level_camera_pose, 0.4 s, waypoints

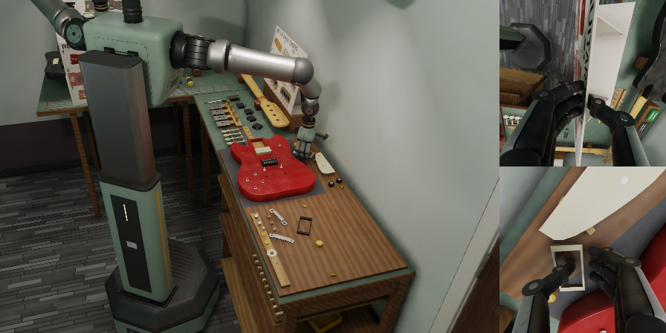R 273 1092 1617, 0 100 -1, -42 -2 -91, 19, tips 0 -20 145, 23 16 146, 0 16 147, -23 16 147. L -652 720 1980, -3 100 7, -42 -8 90, 0, tips 0 9 144, 23 -6 146, 0 -6 146, -23 -6 146. Base. Camera 1122, 1 59 81, 100 -2 0
R568773654500600499458498409019t500500500i500500500m500500500r500500500 L337680745497600507458492590000t500500500i500500500m500500500r500500500 B500500500

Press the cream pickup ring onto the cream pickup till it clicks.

R568772654500600499458498409018t500501500r500501500 Lt500479488i500515492m500514493r500514493
